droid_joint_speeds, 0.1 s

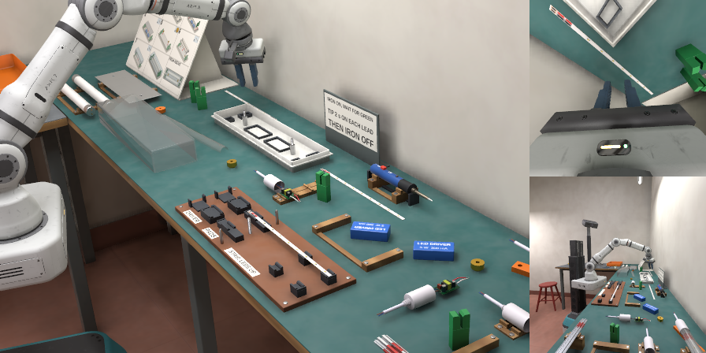R joints -24 42 67 13 57 -47, 694 330 69, 15 27 -95, -91 42 -3, 24. Torso joints 305. Base. Camera 316 -1664 761, 18 88 -43, 97 -23 -8

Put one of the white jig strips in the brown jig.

[0.15, 0.18, -0.29, 0.41, 0.47, -1.49, 0.78, 0.000, 0.000, 0.000, 0.00]
